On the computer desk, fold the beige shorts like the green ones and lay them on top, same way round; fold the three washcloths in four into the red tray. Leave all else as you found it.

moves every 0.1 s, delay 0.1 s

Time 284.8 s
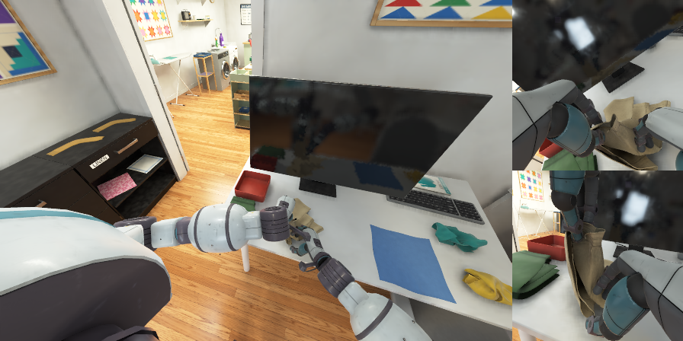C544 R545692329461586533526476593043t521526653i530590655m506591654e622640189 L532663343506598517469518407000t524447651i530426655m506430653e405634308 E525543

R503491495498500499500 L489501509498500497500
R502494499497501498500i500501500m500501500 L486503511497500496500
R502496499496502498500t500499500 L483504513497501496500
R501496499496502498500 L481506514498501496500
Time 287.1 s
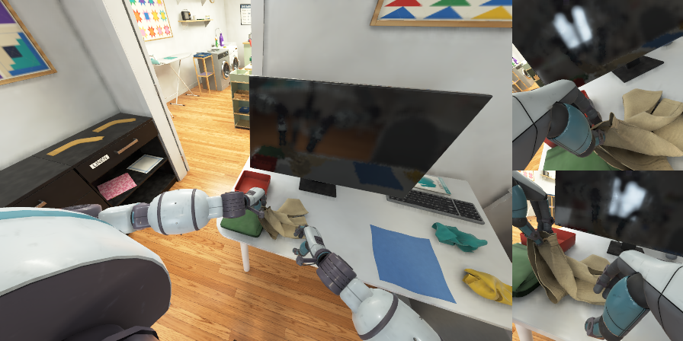C544 R545687327470591528530481594046t521525653i530591654m506591654e621641192 L507673361521597508469514406000t524447651i530426655m506430653e374613303 E525543

R482503498510502496500t500502500i500498500m500498500
R481503500511502495500t500505500i500497500m500498500
R481505500511503495500t501513498i500491499m500495499e468520486
R480504502511503495500t499500500i500499500m500498500e467519487
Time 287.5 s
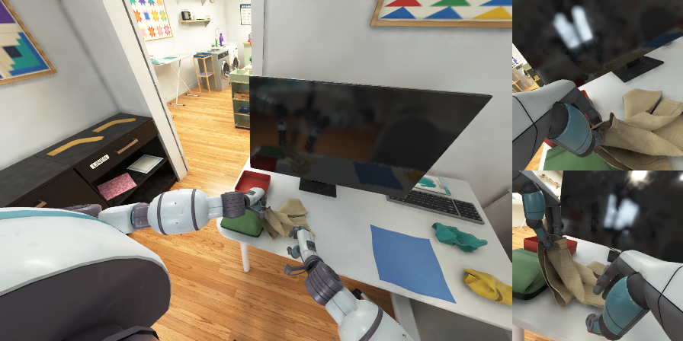C544 R538688327477588541531467589038t522530653i530588654m506589654e610648187 L507673361521597508469514406000t524447651i530426655m506430653e374613303 E525543

R480505503511503495500t499499500i500500501e465518487
R480505505511503495500t499501500i500499500m500498500e463518488
R480506505511503495500t500498501i500499501m500498501e461517489
R480508506511503495500t500504500i500496499m500498500e459517491
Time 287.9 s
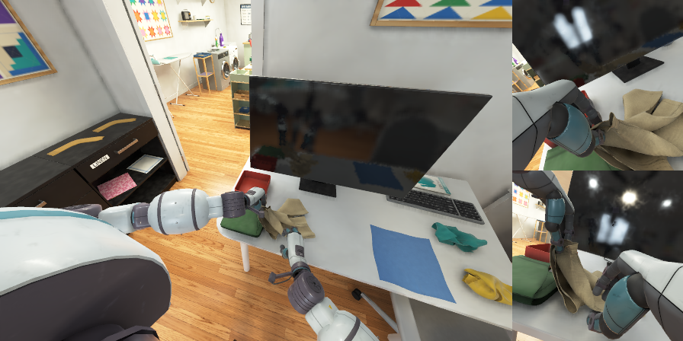C544 R531690329484583554532452582030t521535652i530585654m506586654e595656182 L507673361521597508469514406000t524447651i530426655m506430653e375613303 E525543

R479506508511504495500t500497501i500500501m500500501e458516494
R477508509510504494500t500501500i500498500m500499500
R477508509510504494500t500505499i500496499m500498499
R479508509510504494500t500499500i500499500m500499500
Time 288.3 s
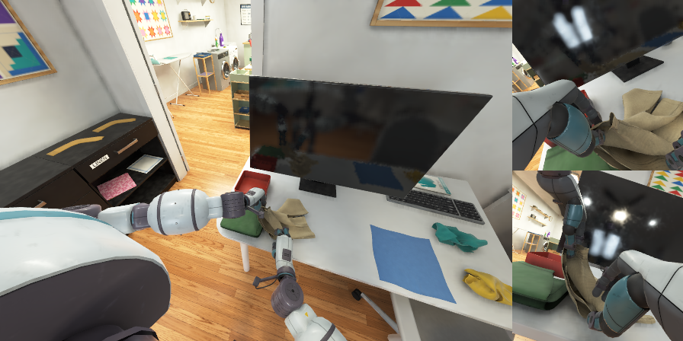C544 R522692332494575566531438572029t521534653i530583655m506584655e578661181 L507673361521597508469514406000t524447651i530426655m506430653e374613303 E525543

R483507511508504496500t500499500m500498500
R489505515506503497500t500497501
R498504522504501498500
R505503526
